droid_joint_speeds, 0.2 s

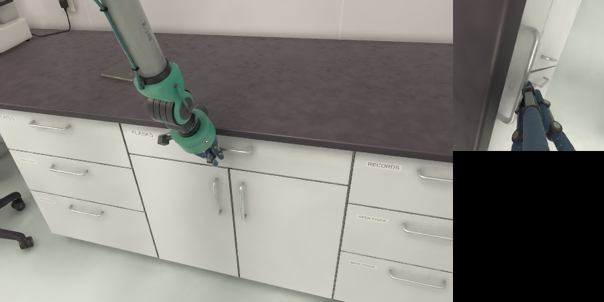R joints -35 33 48 82 0 -13 21, 668 446 701, 42 29 -86, 28 -94 -19, 13. Torso joints 146. Camera 353 -366 1358, 32 74 -59, 89 -45 -8

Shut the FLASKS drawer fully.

[0.03, -0.19, 0.11, 0.23, 0.01, -0.16, 0.00, 0.58, 0.000]
